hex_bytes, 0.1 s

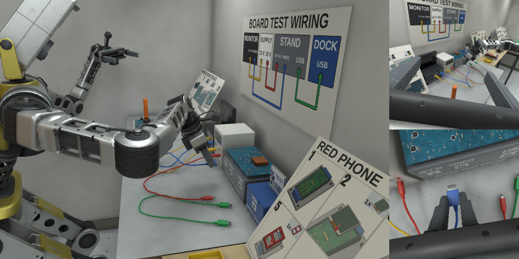R 48 403 818, 44 89 8, 19 0 -98, 19. L -305 121 1273, 76 7 -65, -65 13 -75, 110. Base. Camera 480, 0 34 94, 100 0 0

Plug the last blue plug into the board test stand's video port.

82183486C80F8047EDFFF800800800800800800000800800800
